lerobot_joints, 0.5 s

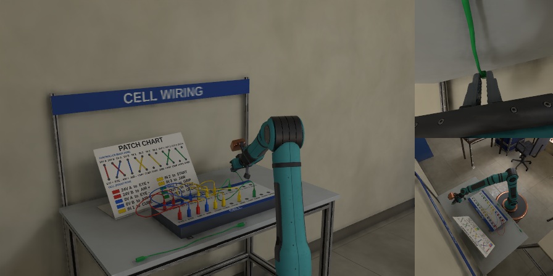R joints 31 13 105 61 20 -73, 828 -383 41, 80 -13 -59, 16 99 0, 11. Camera -681 878 694, 79 -57 -24, -59 -81 -2
{"j1.pos": 31.1, "j2.pos": 12.9, "j3.pos": 104.7, "j4.pos": 61.3, "j5.pos": 20.4, "j6.pos": -72.8, "grip.pos": 10}

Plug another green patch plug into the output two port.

{"j1.pos": 34.4, "j2.pos": 7.4, "j3.pos": 95.4, "j4.pos": 39.3, "j5.pos": 39.0, "j6.pos": -53.9, "grip.pos": 0}
